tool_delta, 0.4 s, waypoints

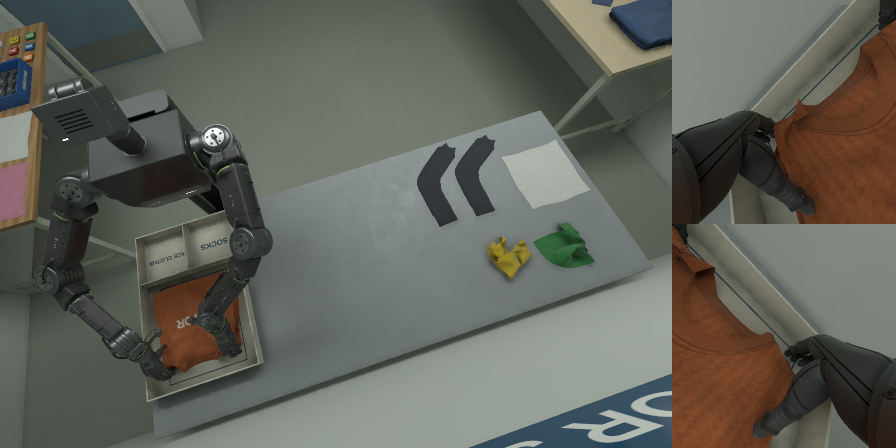R -686 1150 -78, -4 99 11, 37 12 -92, 81, tips 13 -12 103, 18 90 104, 4 91 105, -11 91 102, -23 87 86. L -464 1149 -7, -3 99 11, -23 -11 97, 81, tips 13 12 102, 18 -90 104, 3 -91 105, -11 -90 102, -24 -89 85. Base. Camera 1187, -6 93 35, 100 7 0

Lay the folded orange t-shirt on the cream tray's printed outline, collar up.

R500500498489500500500t500500500i500500500m500500500r500501500l500502498 L501500498510500500500t500500500i500500500m500500500r500500500l500500500 B500500500
